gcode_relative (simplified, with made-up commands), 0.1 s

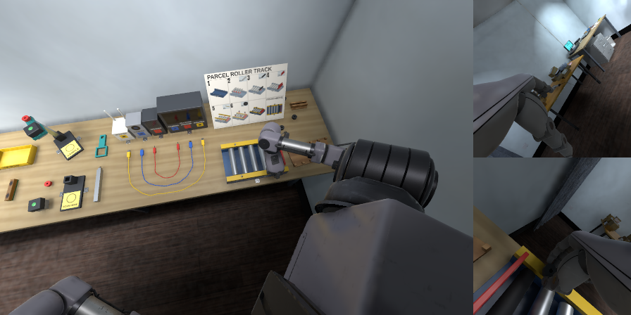R 166 -384 78, 0 0 -100, -74 67 0, 27, tips 15 26 125, 22 68 126, 5 68 126, -11 40 66, -27 37 59. L 436 495 297, -26 37 -89, 11 -91 -41, 96, tips 15 12 123, 26 -105 124, 5 -106 125, -16 -106 122, -40 -102 103. Base. Head -60 68. Camera 189 -49 924, 19 -32 -93, -87 -50 0

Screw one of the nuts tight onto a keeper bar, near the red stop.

T1 G91 G1 X0.1 Y0.7 Z0.0 A0.0 B0.0 C-5.0 S20.9
T1 M100 (thumb) -0.1 -1.9 0.1
T1 M100 (index) -0.6 -2.3 0.2
T1 M100 (middle) 0.0 -2.1 0.2
